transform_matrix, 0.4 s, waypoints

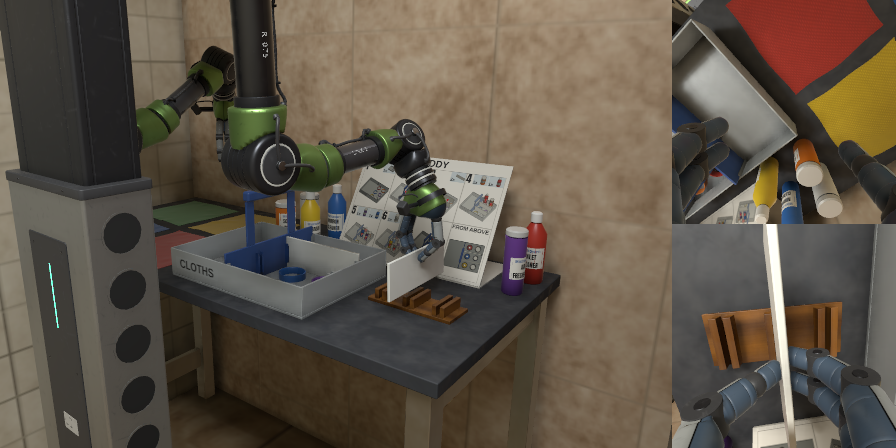R 422 -327 116, 0 9 -100, -1 100 9, 0, tips 0 -9 144, 12 8 146, -12 8 146. L 429 271 272, 0 0 -100, 70 71 0, 92, tips 0 55 145, 12 -54 146, -12 -54 146. Base. Camera -562 -895 489, 75 60 -26, 63 -78 0
right matrix: -1.000 -0.008 0.000 0.422 -0.008 0.996 0.088 -0.327 -0.001 0.088 -0.996 0.116; gripper: 0.000; thumb: 0.000 -0.009 0.144; index: 0.012 0.008 0.146; middle: -0.012 0.008 0.146
left matrix: -0.709 0.705 -0.003 0.429 0.705 0.709 0.004 0.271 0.005 0.000 -1.000 0.272; gripper: 0.092; thumb: 0.000 0.055 0.145; index: 0.012 -0.054 0.146; middle: -0.012 -0.054 0.146
base: 0.000 0.000 0.000

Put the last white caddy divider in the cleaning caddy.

right matrix: -0.974 -0.225 -0.001 0.396 -0.225 0.972 0.062 -0.304 -0.013 0.061 -0.998 0.163; thumb: 0.000 0.016 0.129; index: 0.012 -0.011 0.136; middle: -0.012 -0.011 0.136
left matrix: -0.709 0.705 -0.003 0.429 0.705 0.709 0.004 0.272 0.005 0.001 -1.000 0.272; thumb: 0.000 0.056 0.145
